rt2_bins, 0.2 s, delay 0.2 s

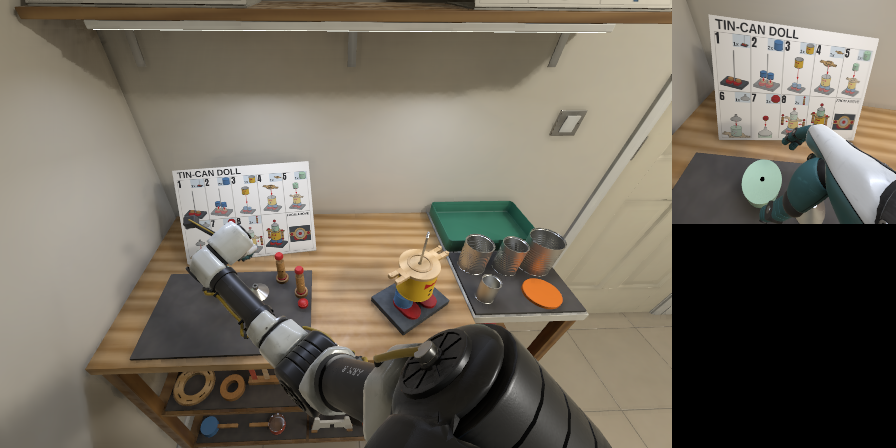R 640 -326 902, 37 27 -89, 45 -89 -8, 90, tips 15 -6 124, 24 99 125, 6 99 125, -10 40 66, -22 39 59. Base. Head -51 39. Camera 52 -70 1510, 48 -60 -64, -78 -63 1

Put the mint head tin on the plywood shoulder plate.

0 128 129 127 128 128 127 17 128 128 128 128 128 128 128 128 128 128 128 128 128 128 128 128 128 128 128 128
